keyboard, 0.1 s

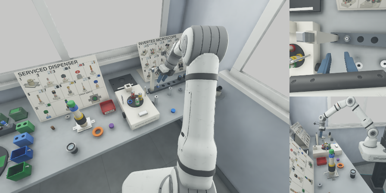R 107 548 678, -30 95 7, 80 22 55, 33. Base. Camera 1525, 0 72 69, 100 0 0

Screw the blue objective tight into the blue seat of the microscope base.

> a1 f6 w10 i3 q9 j1
